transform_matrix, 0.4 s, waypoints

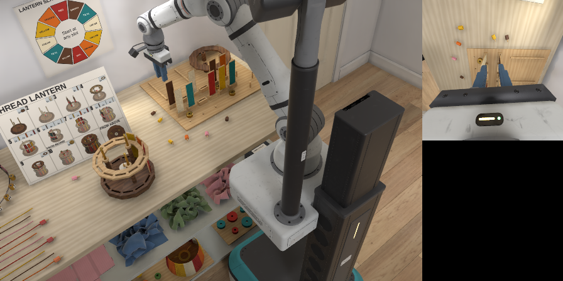R 622 170 209, -1 0 -100, 99 14 -1, 26. Base. Camera -519 619 1092, 61 -33 -72, -56 -83 -9
matrix: -0.145 0.989 -0.005 0.622 0.989 0.145 0.000 0.170 0.001 -0.005 -1.000 0.209; gripper: 0.026
base: 0.000 0.000 0.000

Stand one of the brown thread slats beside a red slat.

matrix: -0.039 0.999 0.005 0.657 0.999 0.039 -0.001 0.137 -0.001 0.005 -1.000 0.178
